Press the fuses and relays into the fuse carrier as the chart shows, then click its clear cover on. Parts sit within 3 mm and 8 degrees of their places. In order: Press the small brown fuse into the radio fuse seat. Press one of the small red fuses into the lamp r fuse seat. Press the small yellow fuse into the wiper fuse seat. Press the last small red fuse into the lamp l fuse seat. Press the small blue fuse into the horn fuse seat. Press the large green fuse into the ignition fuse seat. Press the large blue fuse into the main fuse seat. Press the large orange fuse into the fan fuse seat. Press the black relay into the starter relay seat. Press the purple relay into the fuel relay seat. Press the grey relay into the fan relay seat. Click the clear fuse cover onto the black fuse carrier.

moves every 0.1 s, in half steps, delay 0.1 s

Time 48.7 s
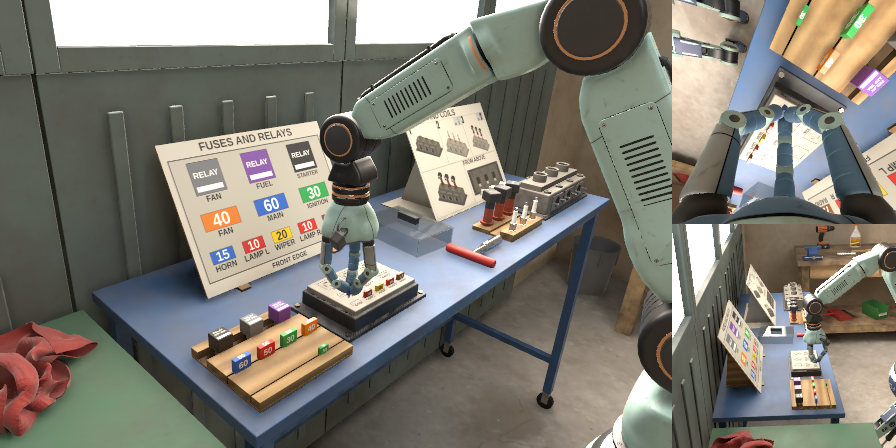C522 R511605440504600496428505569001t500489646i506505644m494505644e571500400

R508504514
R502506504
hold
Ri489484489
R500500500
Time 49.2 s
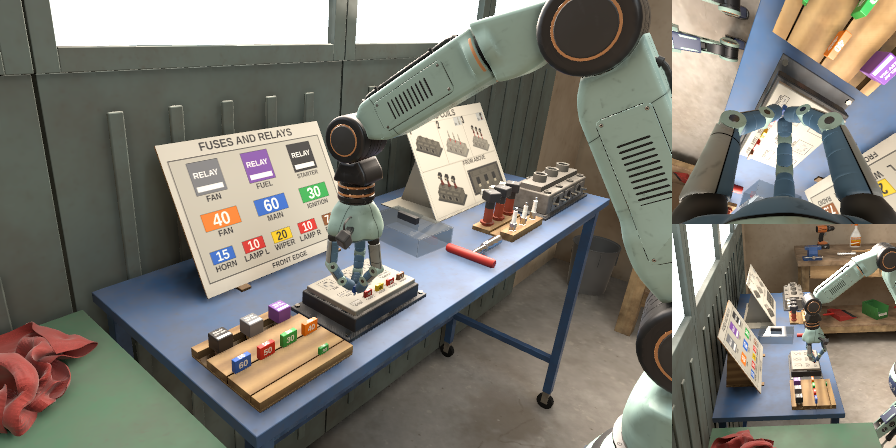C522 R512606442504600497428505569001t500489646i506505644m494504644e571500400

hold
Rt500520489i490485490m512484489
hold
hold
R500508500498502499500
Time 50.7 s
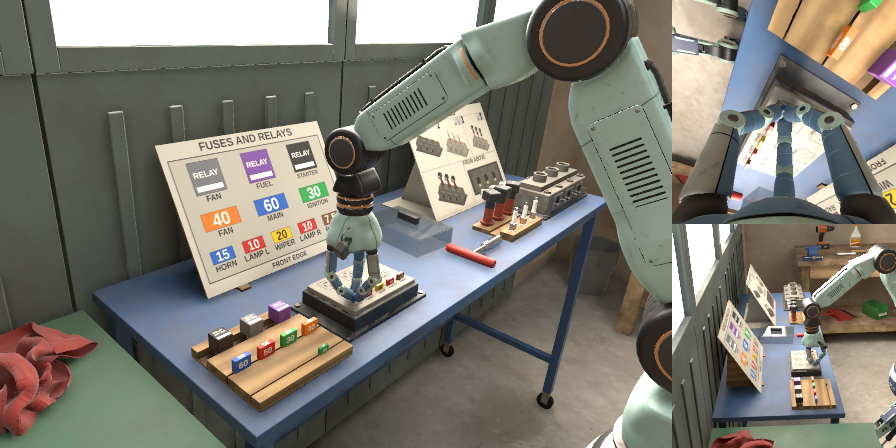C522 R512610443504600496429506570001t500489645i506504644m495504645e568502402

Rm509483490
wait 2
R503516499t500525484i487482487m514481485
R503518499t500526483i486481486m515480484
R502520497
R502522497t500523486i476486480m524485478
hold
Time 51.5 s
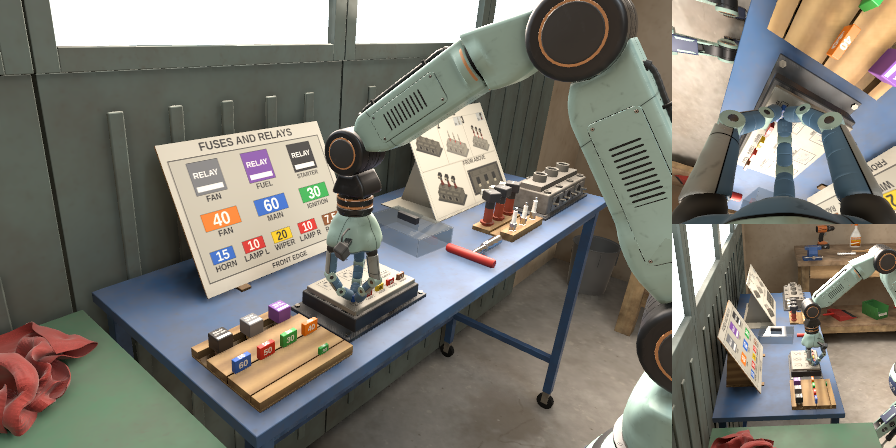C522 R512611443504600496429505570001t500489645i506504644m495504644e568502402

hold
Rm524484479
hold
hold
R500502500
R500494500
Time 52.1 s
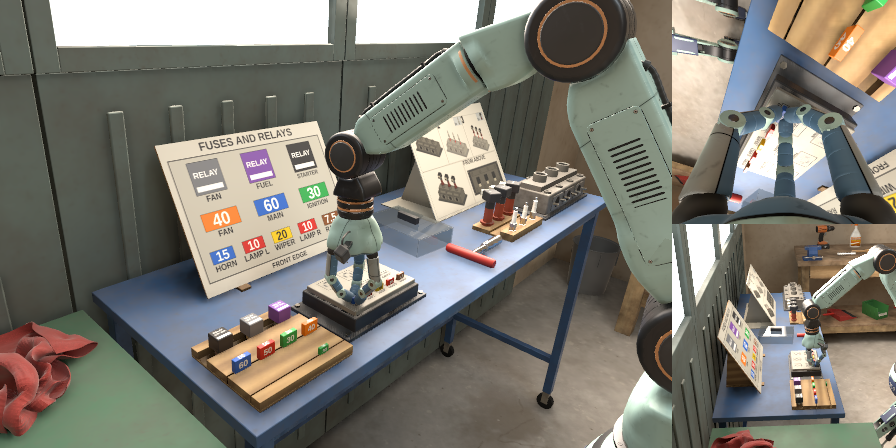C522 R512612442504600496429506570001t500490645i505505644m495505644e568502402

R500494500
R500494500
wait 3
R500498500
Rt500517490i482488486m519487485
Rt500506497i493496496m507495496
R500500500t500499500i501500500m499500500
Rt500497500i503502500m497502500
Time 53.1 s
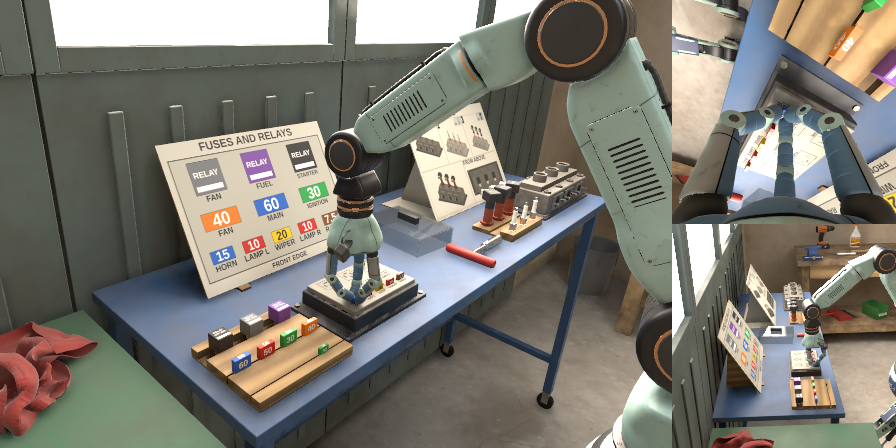C522 R512611442504600496429506570002t500489645i506506644m495506645e568502402

Rt500496500i503502500m497502500
hold
hold
Ri503501500m496501500
R500498500t500499501i504501502m495501501
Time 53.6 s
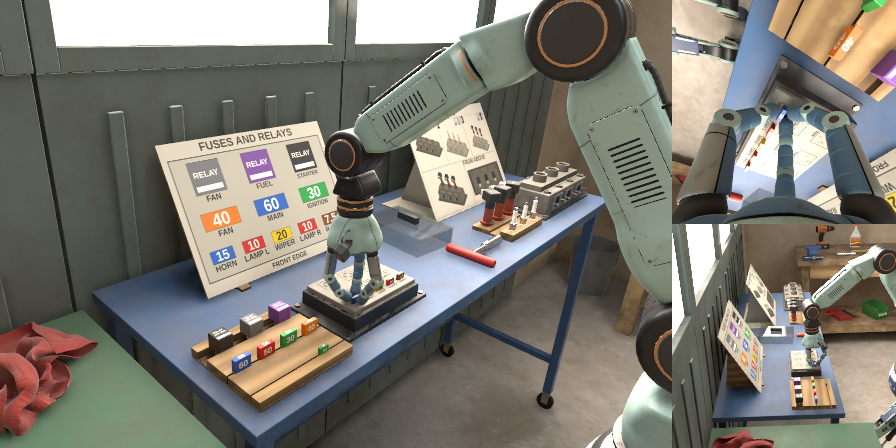C522 R512611442504600496429506570011t500484645i510508644m491508645e568502402

R492494493t500498501i505501502m494501501
R483490486t500495501i507502502m493502502
R465490473
R448494458502500501500
R433498448502498504500i502501500m498501500
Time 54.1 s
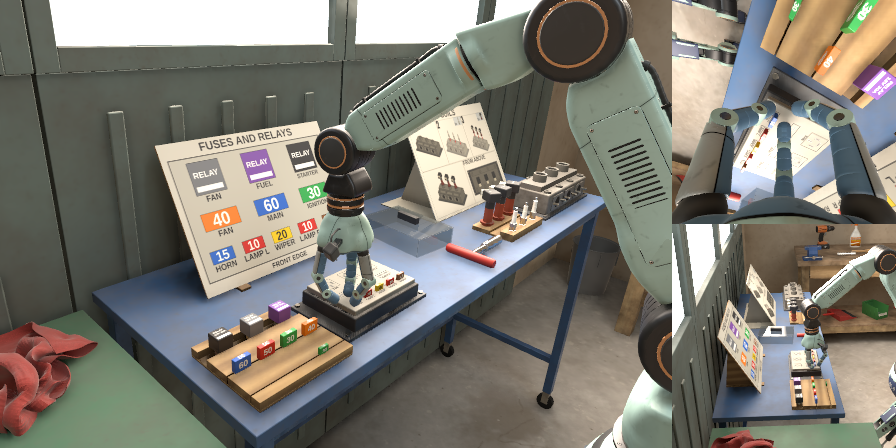C522 R505609437504600497429505571024t500480647i517510647m483510647e566503401

R424500440
R427502442501498503500
R437504450
R453506461501500503500
R467508474
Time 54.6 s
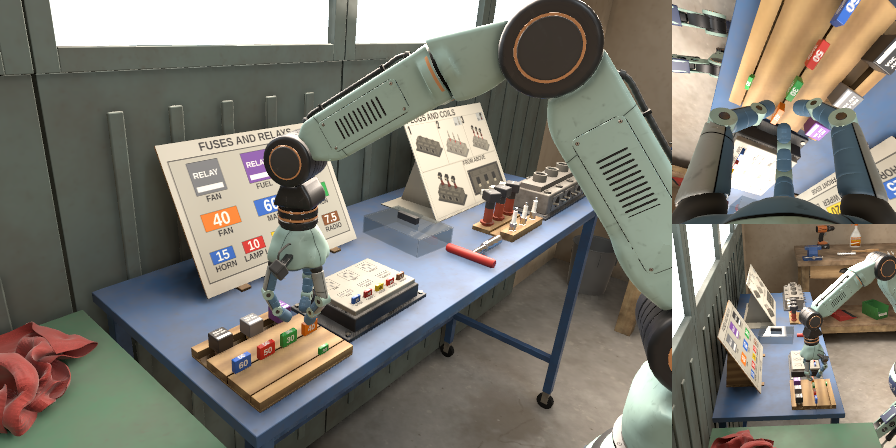C522 R487610423502600498428503570026t500479647i518510647m482510647e557507397

R483510486
R492510493
hold
hold
hold
hold
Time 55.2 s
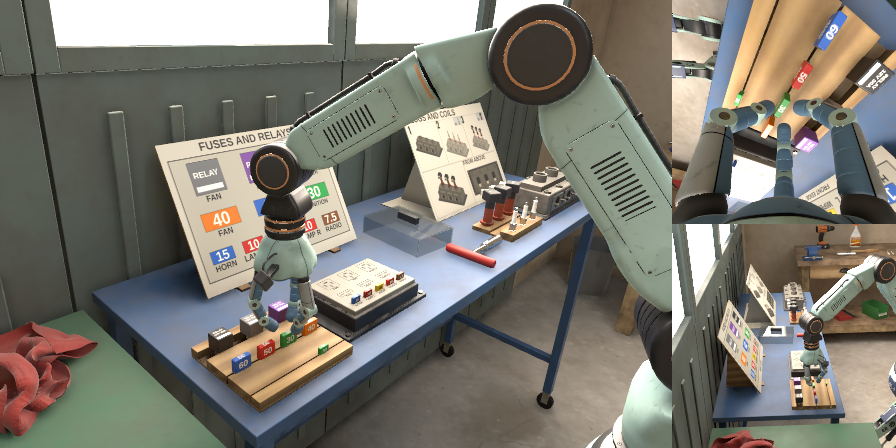C522 R485612421502600498428503570026t500479647i518510647m482510647e556508397

hold
R499512502500498500500
R499522502
R500522500
R500518500
R500512500
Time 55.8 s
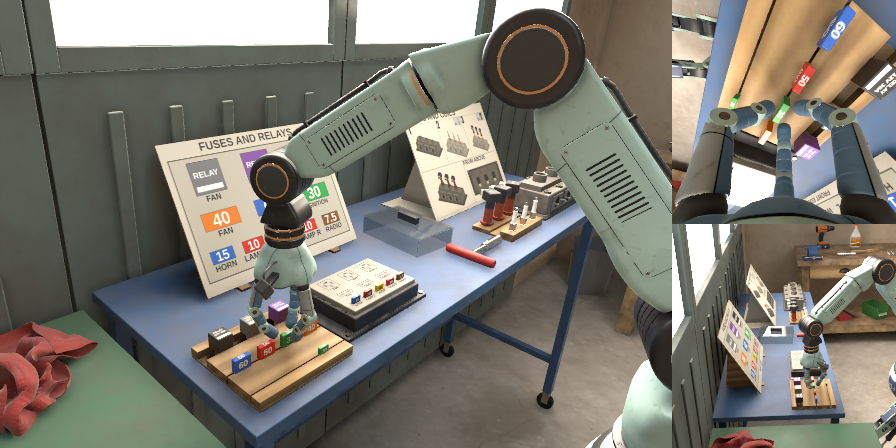C522 R485616421502600498428503569026t500479647i518510647m482510647e554510398

R500506500
R500502500
hold
Rt500505500i496498500m504497500
hold
Rt500505500i496498500m505497500
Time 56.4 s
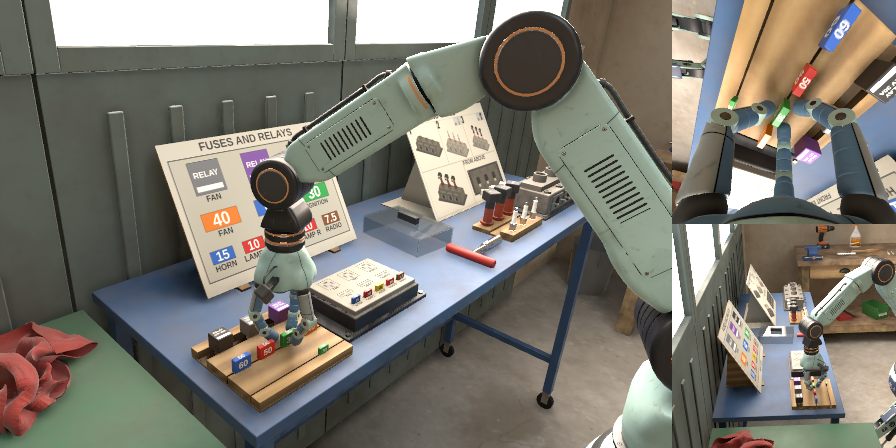C522 R485617421502600498428503569020t500483647i516509647m484509647e554510398

Rt500505500i496498500m505498500
Rt500505500i496498500m505498500
Rt500500499i496497500m505497500
Rt500499499i495497499m500499499
Ri495496499
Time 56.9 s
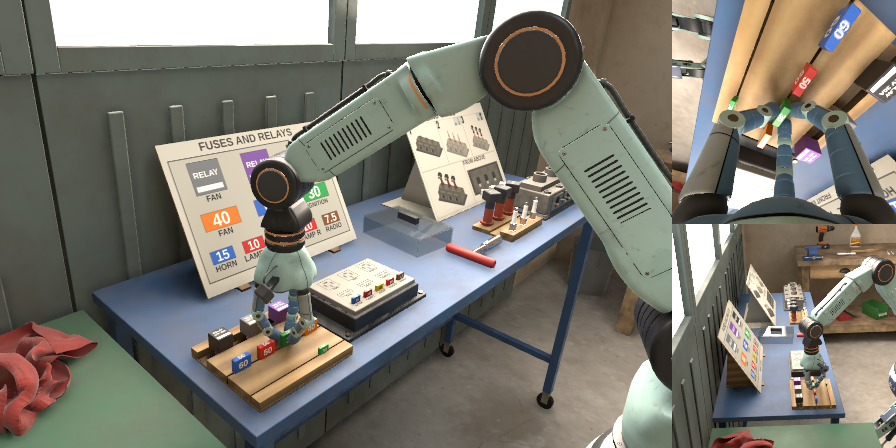C522 R485617421502600498428503569012t500484647i511507647m489507647e554510398

Ri495496499
Rt500504499i496497498m505497498
Rt500512494i487492491m515491492
Rt500520489i479487483m523486484
Rt500521488i477485481m523486482
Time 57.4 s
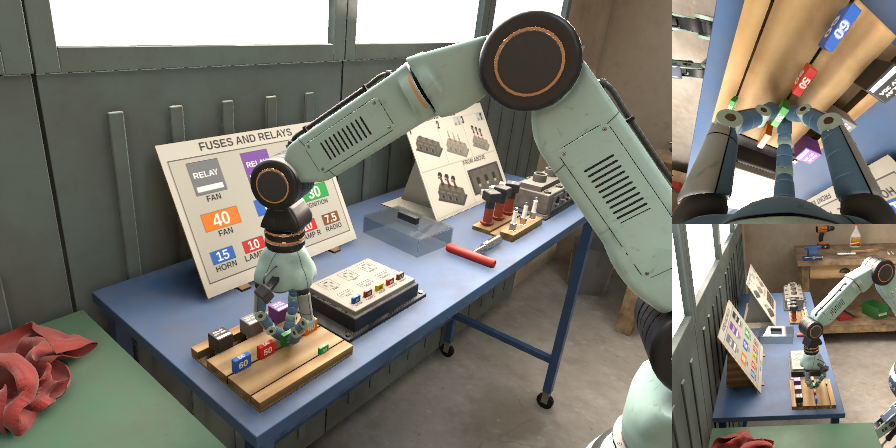C522 R485617421502600498428503569004t500485646i506505645m494505644e554510398

R500494500i479486483
R500486500
R500476500
R502464504
R515456518
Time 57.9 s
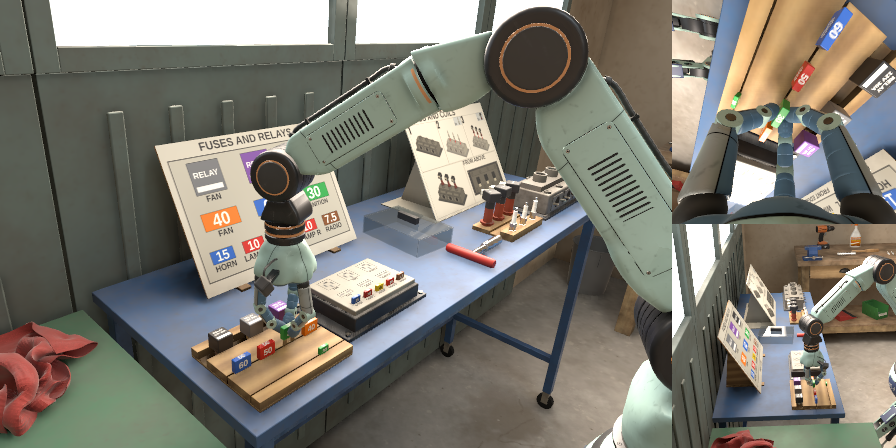C522 R485612421502600498428503569003t500486646i505505644m495505644e556508397

R528452535
R547460555501500498500
R560470572
R567484580
R569492581500500500500
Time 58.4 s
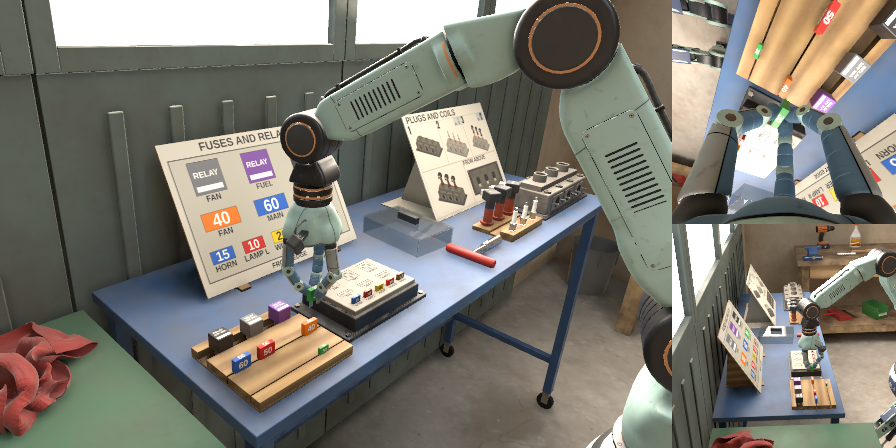C522 R498603437502600498428503569003t500486646i505505644m495505644e565503400

R568498583
R569500581
R569500581
R567500580
R560500572
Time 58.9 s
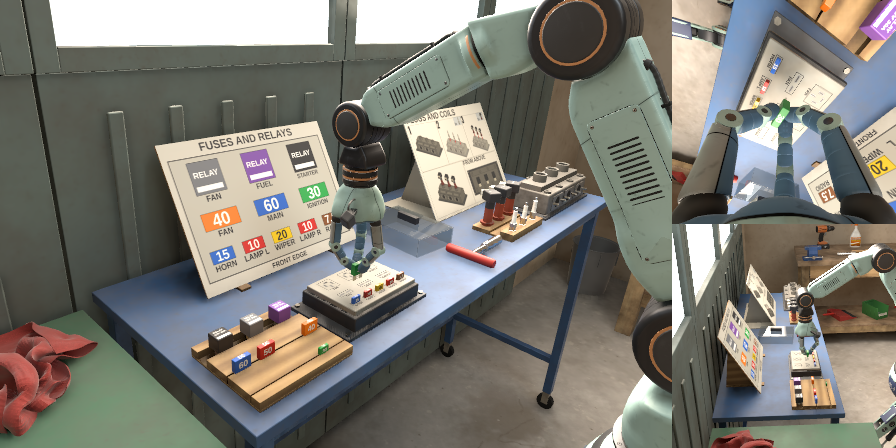C522 R517602459502600498428502569003t500486646i505505644m495505644e571502406

R551500559
R537502544
R526502531
R513504517
R505504507
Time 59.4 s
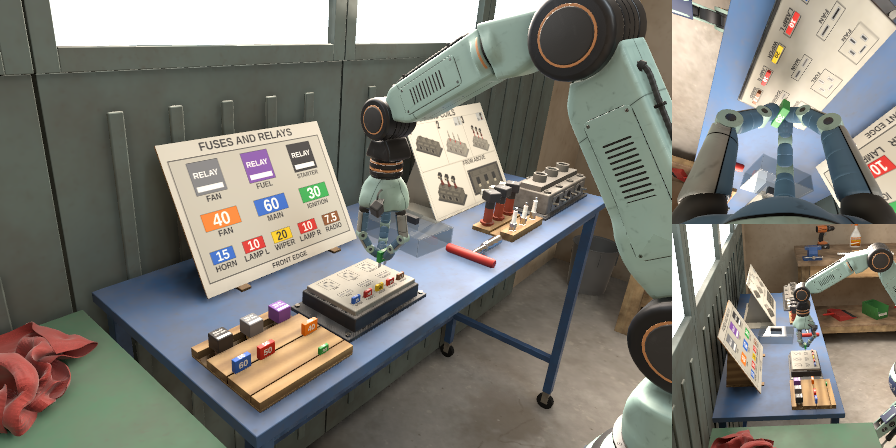C522 R526603470502600498428503569003t500486646i505505644m495505644e573503410

R502504501
hold
R500500500
hold
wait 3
R500508500498500499500
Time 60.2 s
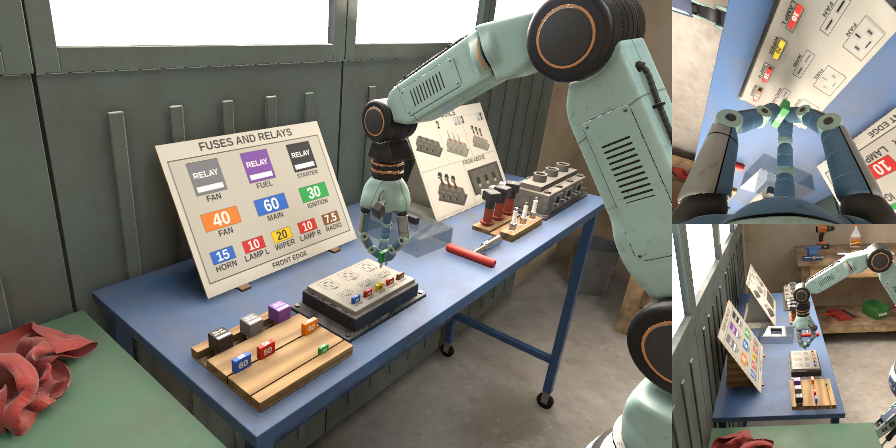C522 R526603470502600499428502569003t500486646i505505644m495505644e573503410

R499516502497500498500
R499516502
R500514500
R500512500
R500510500
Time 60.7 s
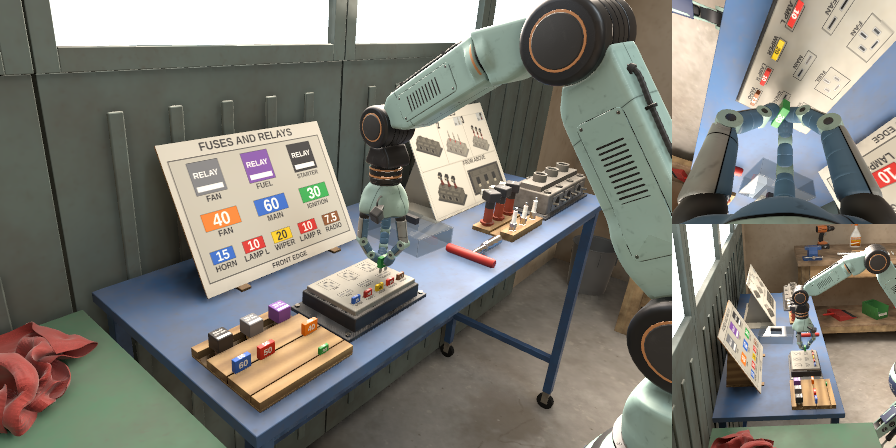C522 R526607470503600497428504569003t500486646i505505644m495505644e572504412

R500510500
R500508500
R500506500m520486484
hold
hold
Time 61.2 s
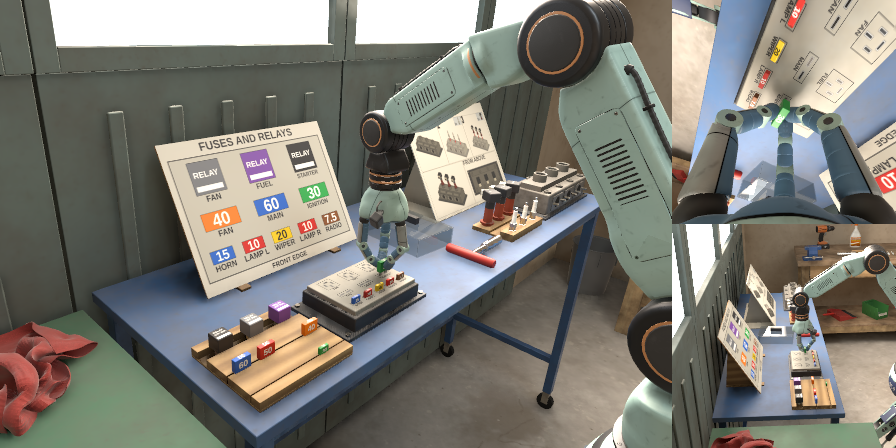C522 R526609470503600497428504569003t500486646i505505644m495505644e571505412

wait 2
R500510500t500525484i473483475m526483476
R500518500t500527483i472482473m528482474
R500524500
R500528500
R500532500
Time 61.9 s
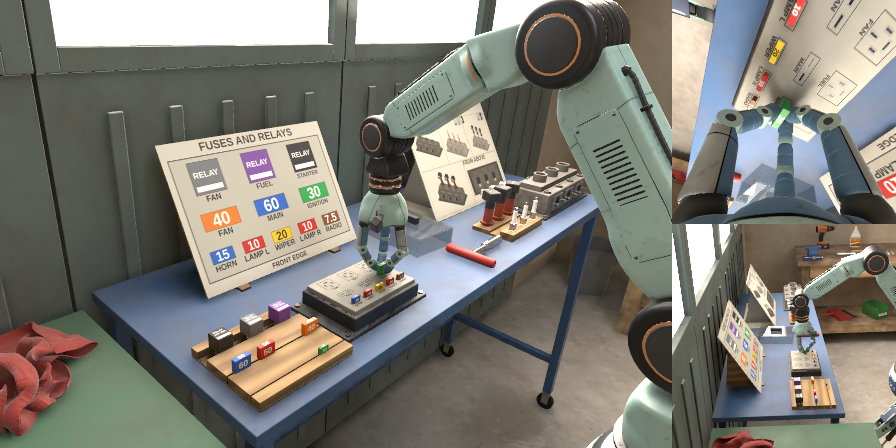C522 R526611470503600497428504569003t500486645i505505644m495505644e570506413

R500534500
R500534500
hold
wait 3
R500512500
R500498500t500520489i478485482m522485482
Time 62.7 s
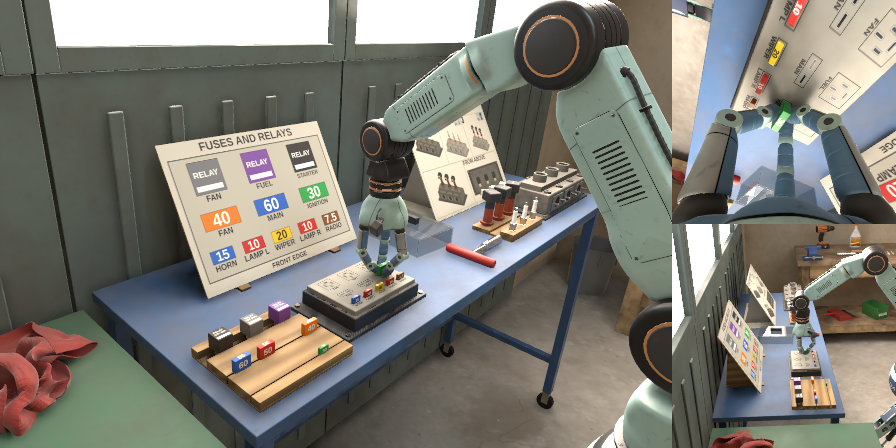C522 R526612470503600498428504569003t500487645i505506644m495506644e570506413

R500496500t500507497i492494495m508494495
Rt500499500i501500500m499500500
Rt500497500i502502500m498502500
Rt500496499i504502499m496502499
Rt500494500i508503501m492503501
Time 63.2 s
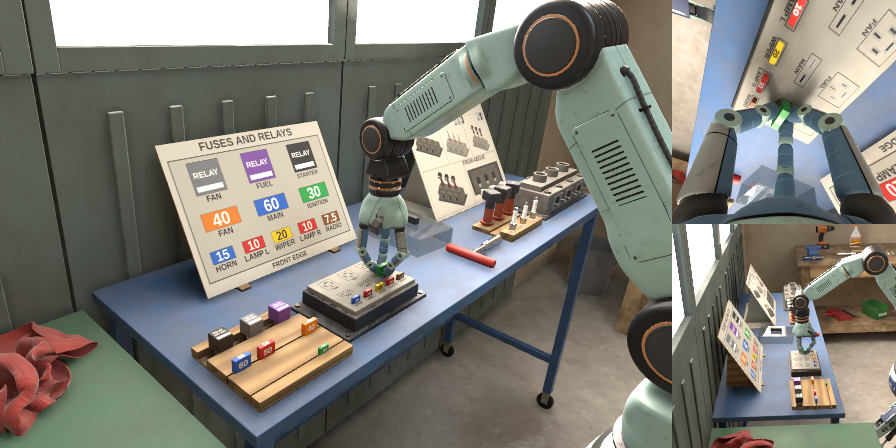C522 R526611470503600497428504569008t500483646i507507645m493507644e570505413

Rt500494501i509503502m491503502
Rt500498501i508503502m492502502
R500498500
R497486498i503501501m497501501
R492472493
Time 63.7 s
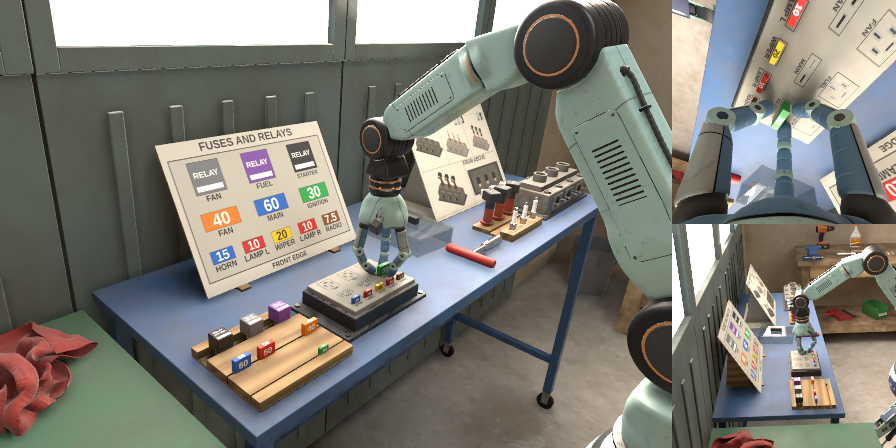C522 R526611470503600497428504569024t500479646i517511646m483510646e571505413

R481464477i501500500
R466462459
R447468440
R435480425
R430490421
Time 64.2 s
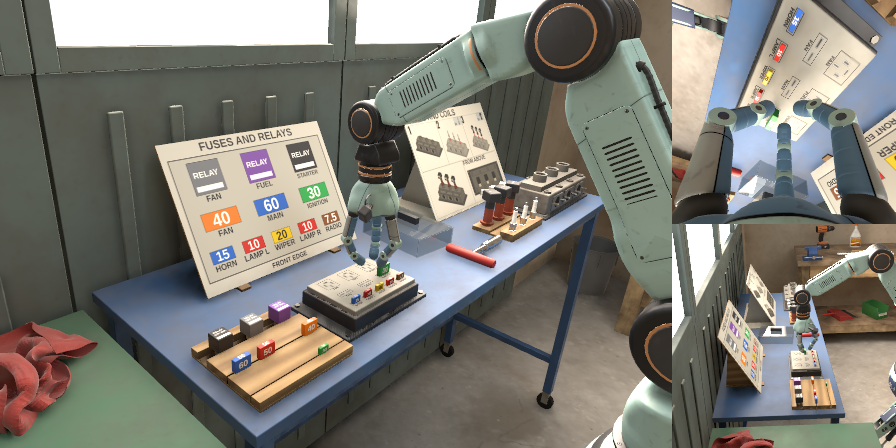C522 R517602459503600497428504569025t500479646i518511646m482510647e570502406

R429496420
R430498418
R430500418499500502500
R429500420501500503500
R430500421
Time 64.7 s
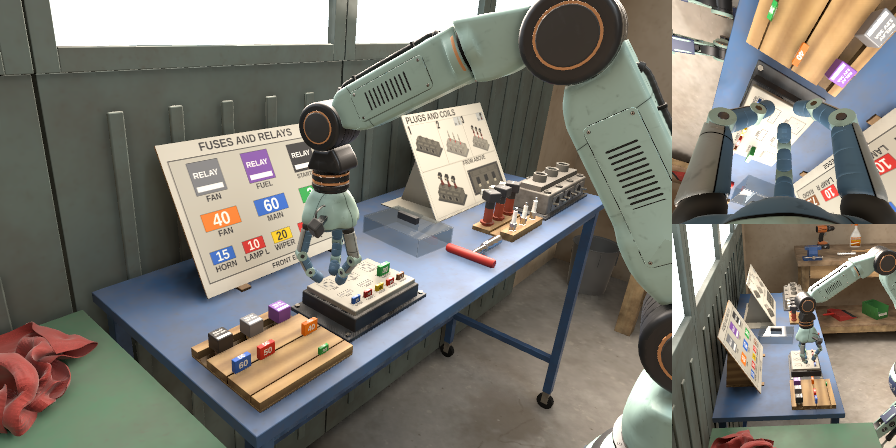C522 R498601437503600498428504569025t500479646i518511646m482510647e564504400

R430500421
R430502418
R431508419
R432514422
R440522431
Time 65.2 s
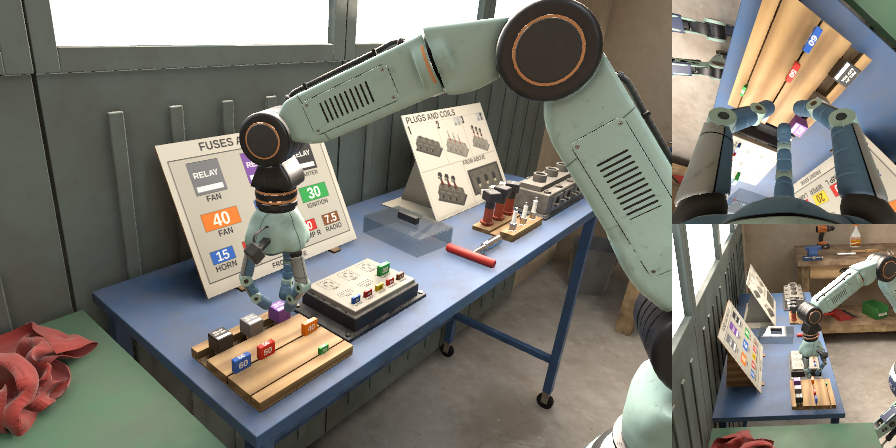C522 R479602415503600498428503569025t500479646i518511646m482510647e553509394

R451530444
R468536463501500503500
R485534482
R494524494
R498516499
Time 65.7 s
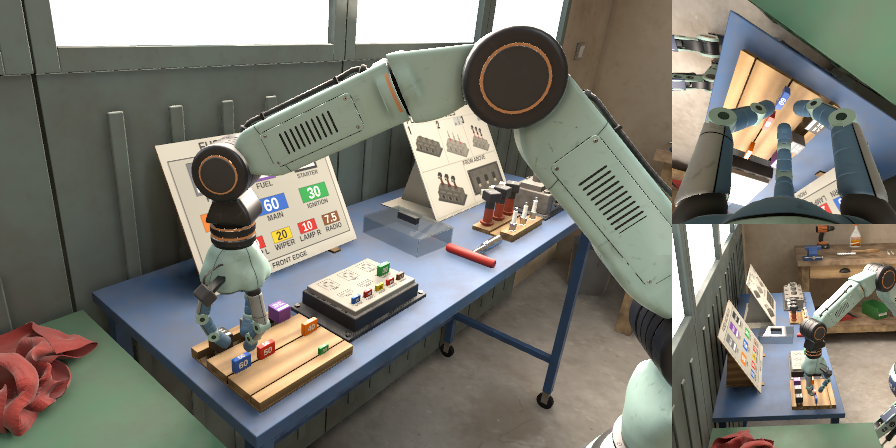C522 R469610405502600498428502569025t500479646i518511646m482510647e546515392

R500508500
hold
R500500500
hold
hold
R501512498
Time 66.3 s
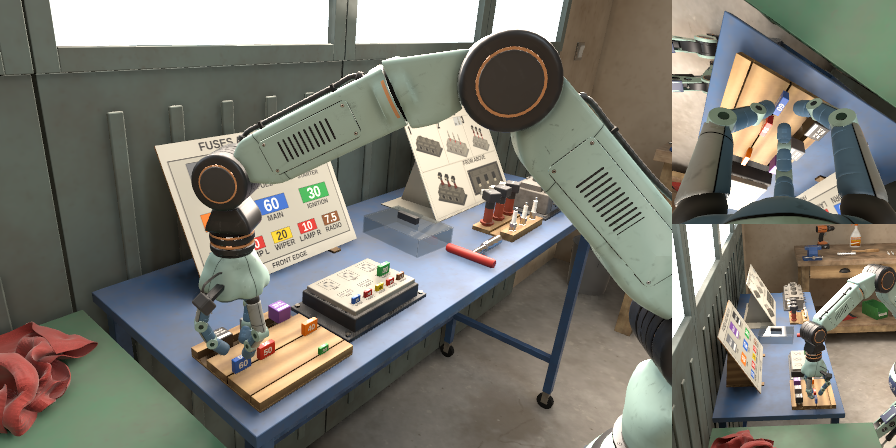C522 R469611405502600498428502569025t500479646i518511646m482510647e546515392

R501524498
R501524498
R500518500500502500500
R500512500
R500506500
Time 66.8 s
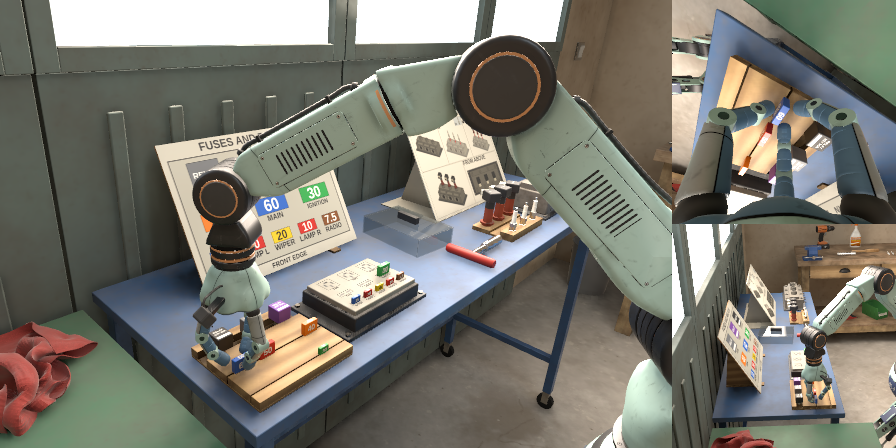C522 R469617404502600498428502570025t500479646i518511646m482510647e544517392

hold
Rt500504500i496497500m504497500
hold
Rt500504500m504497500
Rt500504500i496497500m505497500
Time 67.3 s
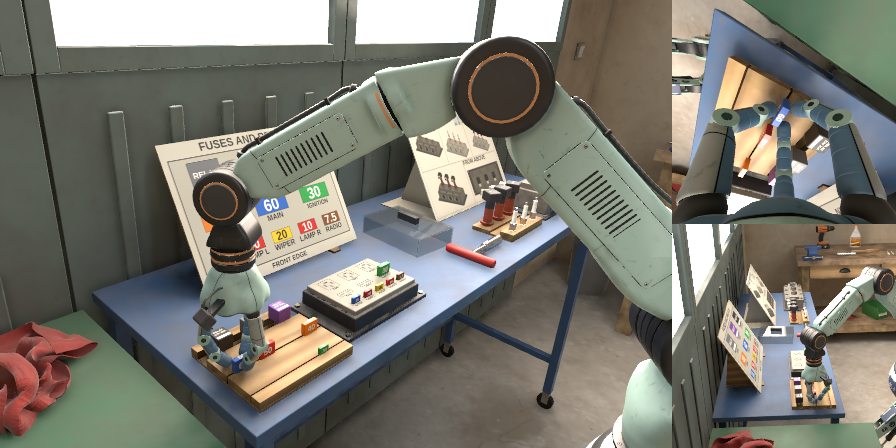C522 R469617404502600498428503570017t500483646i514508647m486508647e544517392

Rt500504500i496498500m505498500
Rt500502500i496498500m505497500
Rt500499500i495497500m500500499
Ri495497500
Ri495496499
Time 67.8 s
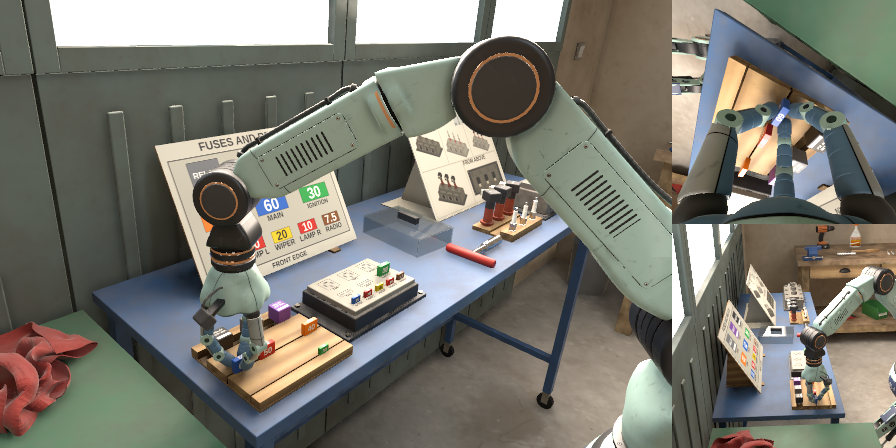C522 R469617404502600498428503570012t500483647i510506648m489507646e544517392

Rt500502500i498498499m501499500
Rt500510495i490493493m511493494
Rt500518491i481488486m520488487
Rt500522487i476485480m524486482
R500496500
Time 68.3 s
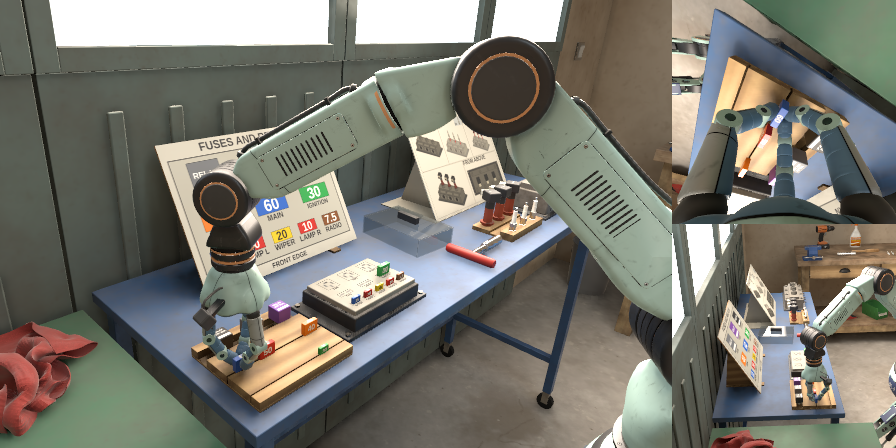C522 R469617404502600498428503570004t500485646i505505645m494505644e544517392

R500488500i478485481
R502474501t500520489
R502464504
R513456517
R528454532
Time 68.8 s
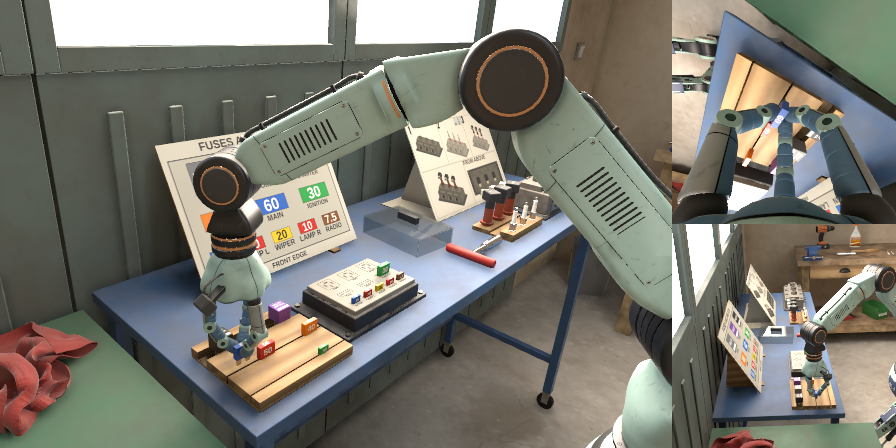C522 R470609406502600498428502570003t500486646i505505645m494505644e548514392

R543460553
R558470568
R566482577
R568492578499500497500
R566498577
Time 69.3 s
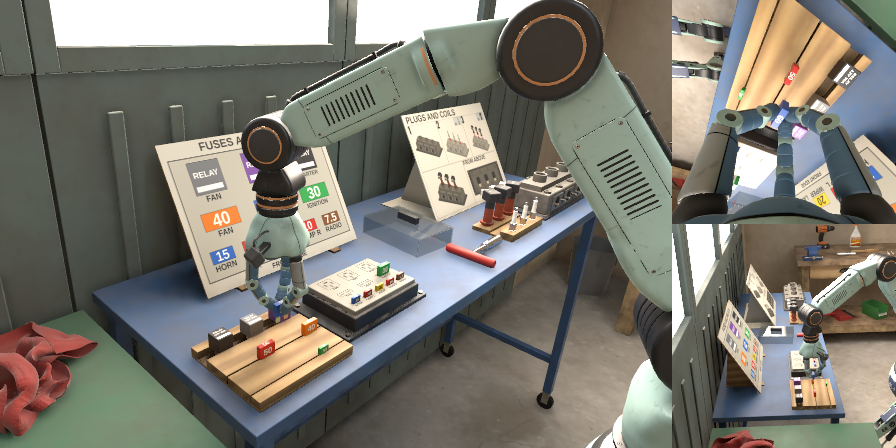C522 R486603423502600498428503570003t500486646i505505645m494505644e559506397

R567500580
R569500581
R568500578
R568500578
R564500576
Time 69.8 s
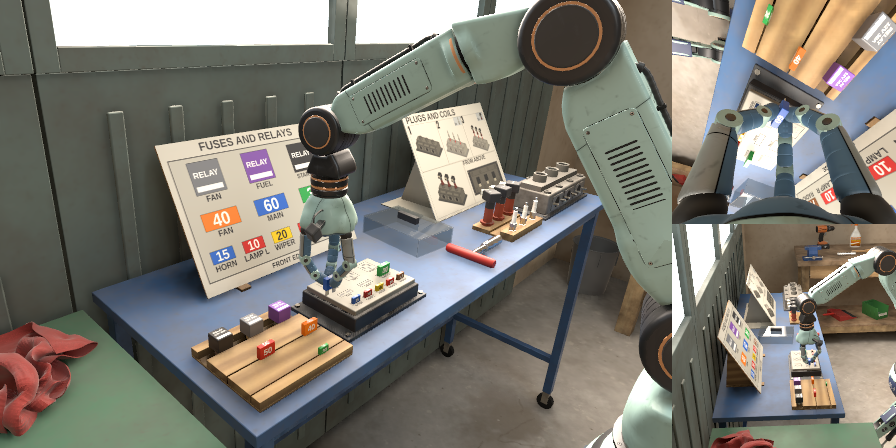C522 R504603445502600498428503570003t500486646i505505645m494505644e567503402

R560500569
R549502556
R535500543
R524502530
R513504517
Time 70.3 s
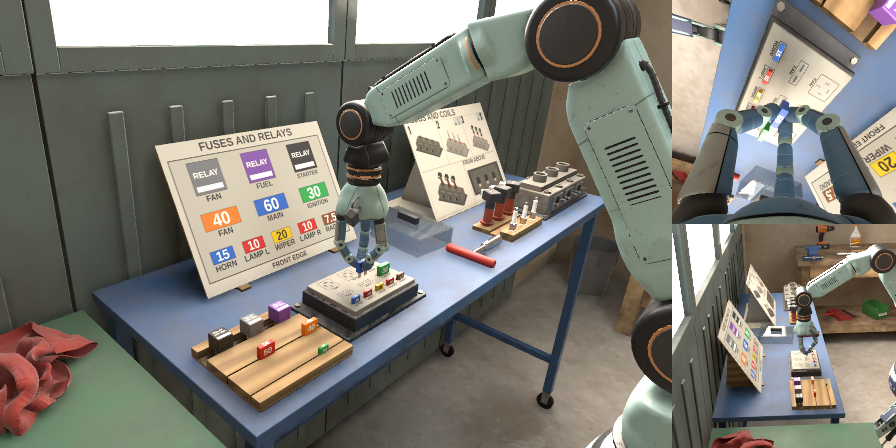C522 R516603459502600498428503570003t500486646i505505645m494505644e571503406

R506506506
R502504501
hold
hold
hold
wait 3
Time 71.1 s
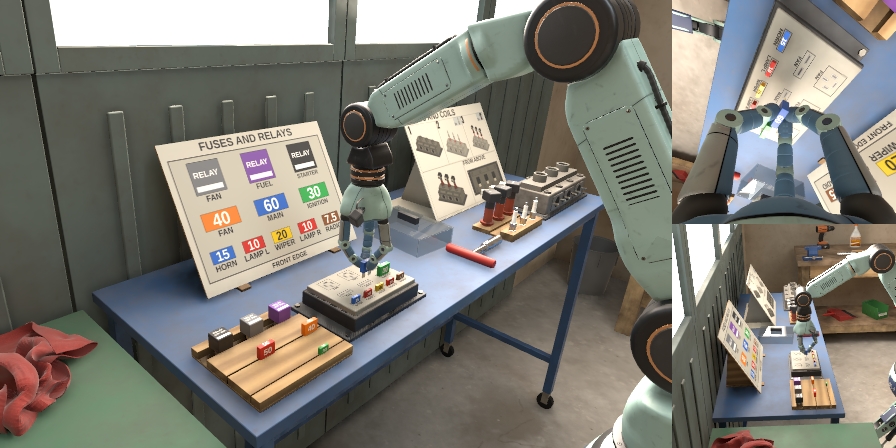C522 R517604460503600498428503570003t500486646i505505645m494505644e571503407

R498506499499496502500
R497514498499494502500
R498516499
R497514501
R500512500
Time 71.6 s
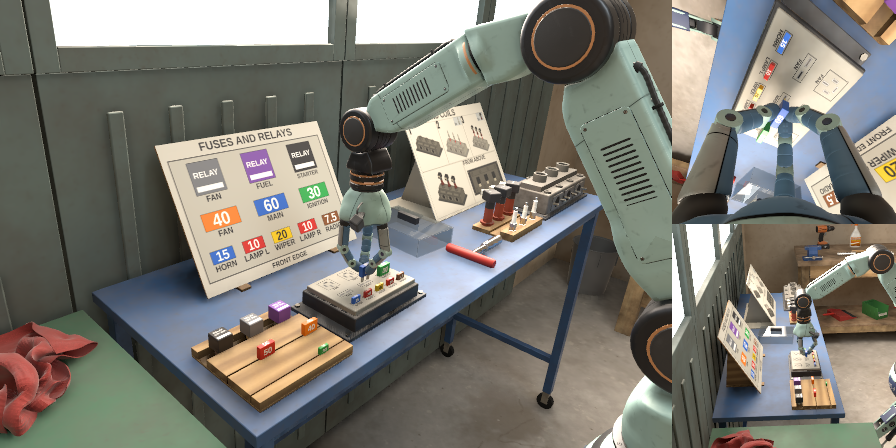C522 R517607460502600498427503568003t500486646i505505645m494505644e570504408

R500510500
R500510500
R500508500
R500506500
hold
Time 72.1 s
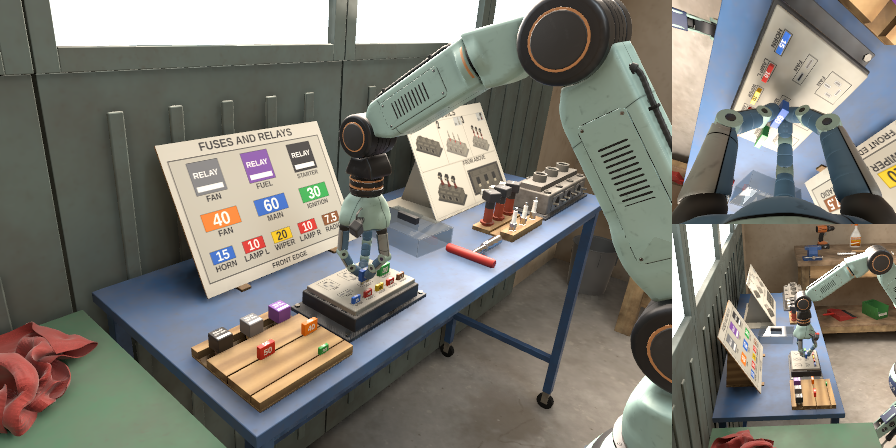C522 R517608460502600498427503568003t500486646i505505645m494505644e569504408

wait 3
R500512500t500525484i472482474m526483477
R500520500t500526483i471481472m527483475
R500524500t500527483i471481471m527482475
R500530500
R500532500t500526484
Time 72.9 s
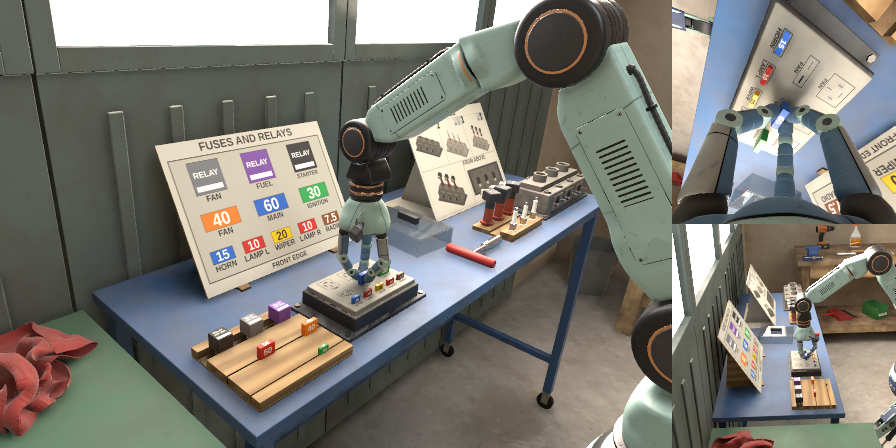C522 R517611460502600498427503568002t500487645i504505644m495505643e568505409

R500534500
R500534500
R500530500
hold
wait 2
R500512500
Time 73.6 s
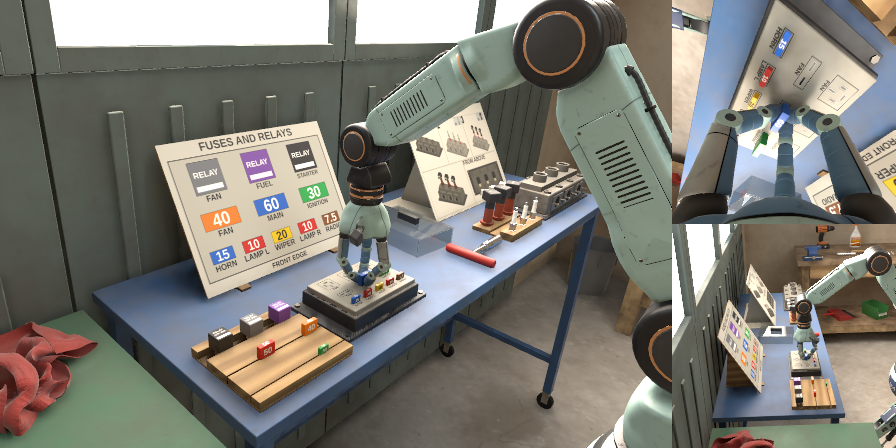C522 R517612460501600498427502568002t500487645i504505644m495506643e568505409

R500498500t500520489i477484481m521486483
R500496500t500507497i491494495m508494495
Rt500499500i501500500m499500500
Rt500497500i502502500m498502500
Rt500496499i504502499m496502499
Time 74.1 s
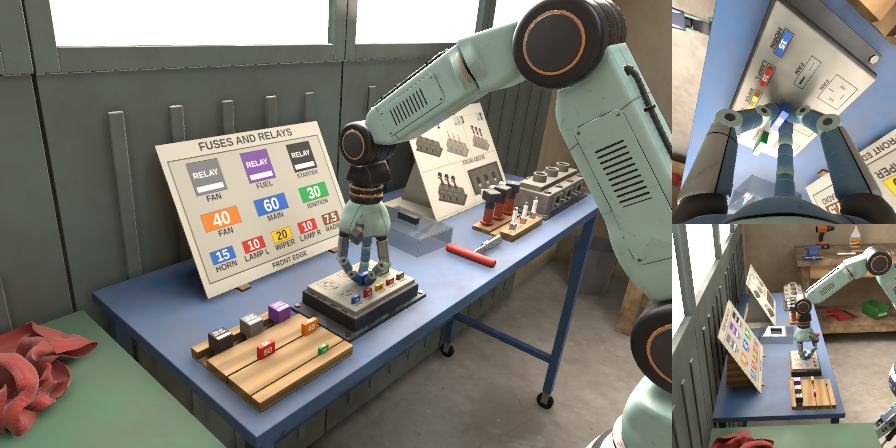C522 R517611460502600498427503568007t500484646i506507646m493507644e568505409

Rt500493500i509504500m493503501
Ri510503501m492503502
Rt500498501m492502502
R500498500t500501501i505501501m495501502
R498486499m497501501
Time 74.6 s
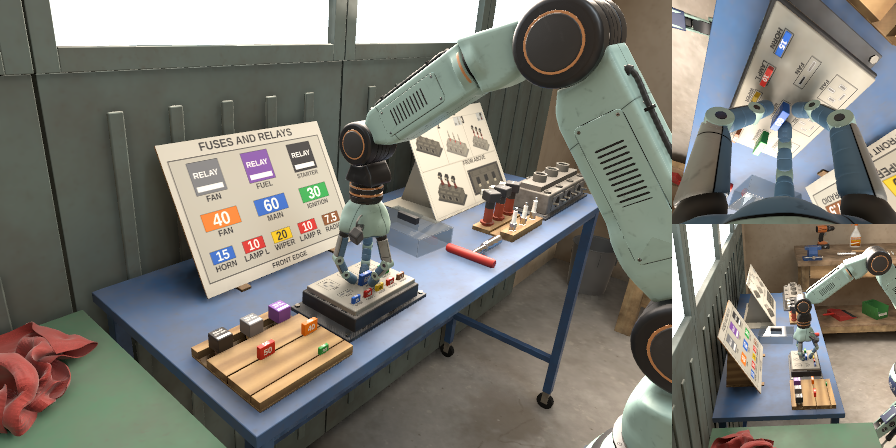C522 R517611460502600498427503568024t500479646i516510646m484510646e568505409

R494472494
R482462478i501500500
R468460459m499500500
R453468438
R443482423500502500500
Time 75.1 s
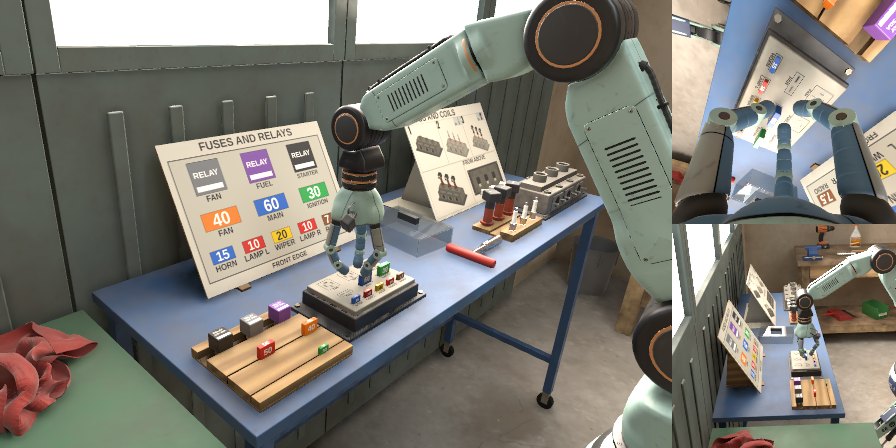C522 R510602451502600498427503568025t500479646i518510646m482510646e569502404

R435496416
R437508417
R446522430
R459534444500502500500
R473538463
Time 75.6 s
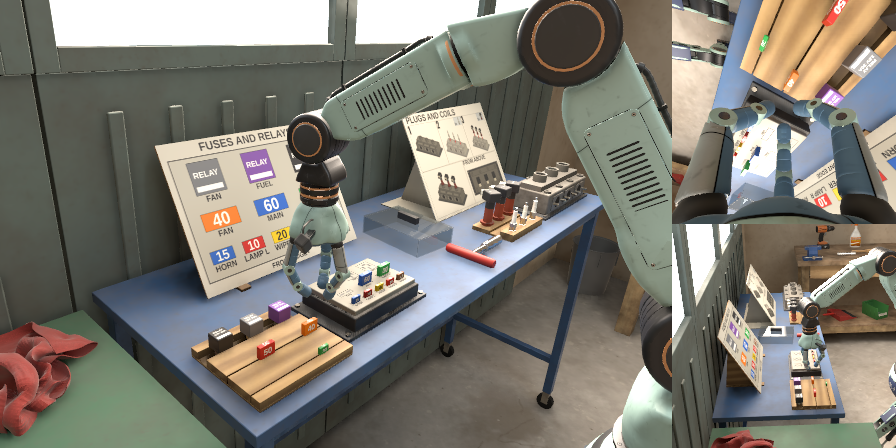C522 R495606431502600498428503569025t500479646i518510646m482510646e563504399

R486536480499500502500
R496526495
R500516500
R500508500
hold
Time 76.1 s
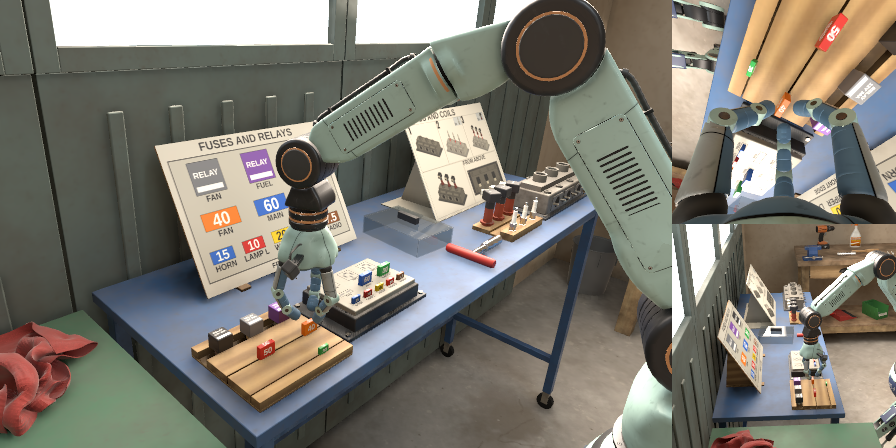C522 R493612429502600498428503569025t500479646i518510646m482510646e560506399

hold
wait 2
R499510502
R498522503501502498500
R499524502
R500518500
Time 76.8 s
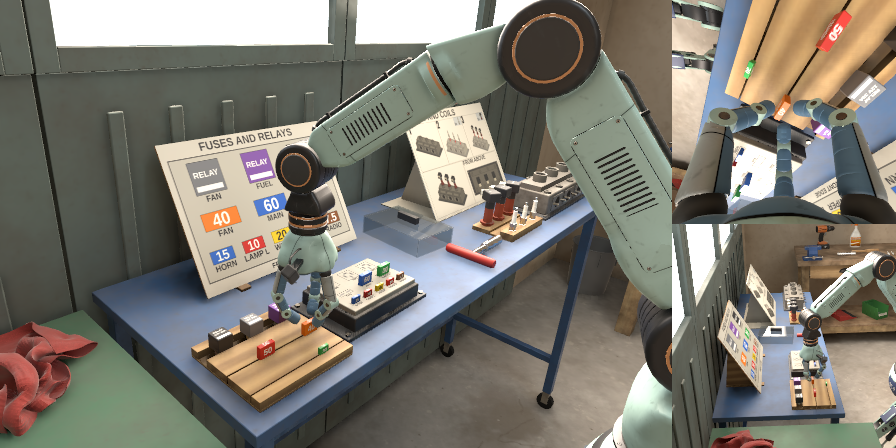C522 R493615429502600498428503570025t500479646i518510646m482510646e558508400

R500512500
R500506500
hold
Rt500505500i496498500m504498500
hold
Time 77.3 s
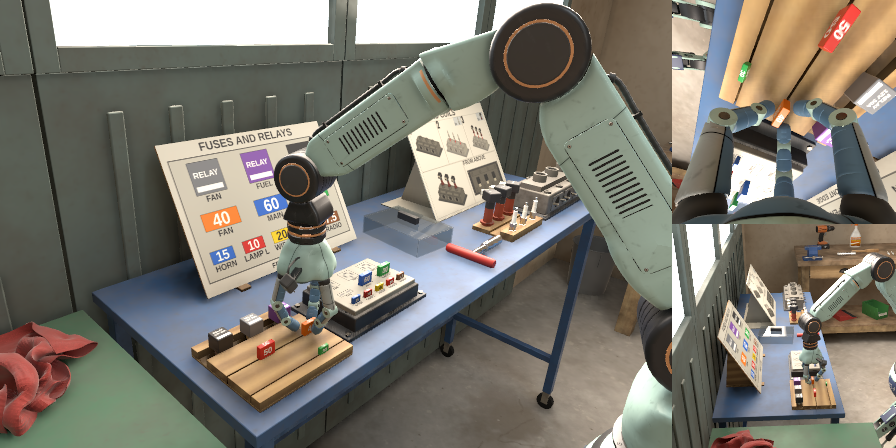C522 R493617429502600498428503570025t500480646i518510646m482510646e557508400

Rt500505500i496498500m504498500
Rt500505500i496498500m504498500
Rt500505500i496498500m504498500
Rt500499500i496497500m504497500
Rt500499500i496497500m499500500
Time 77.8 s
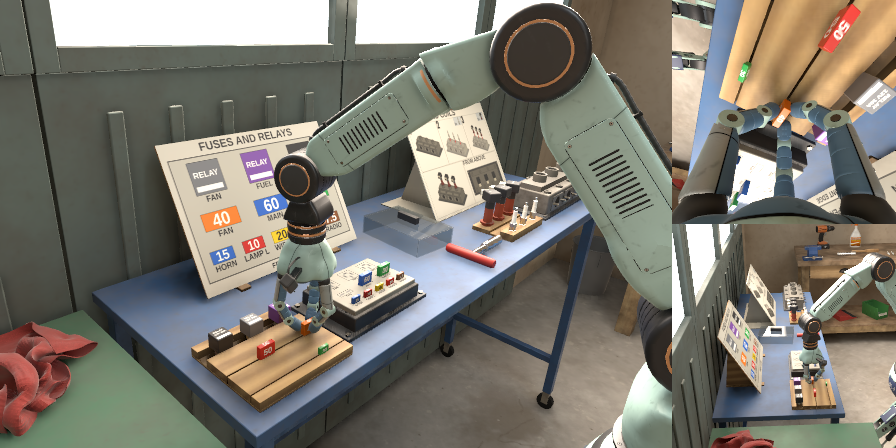C522 R493617429502600498428503570014t500486647i513508647m487508647e558508400

Ri495496499
Ri495496499
Rt500506497i494496496m507495496
Rt500515492i486491490m518489490
Rt500522488i479486483m525485483
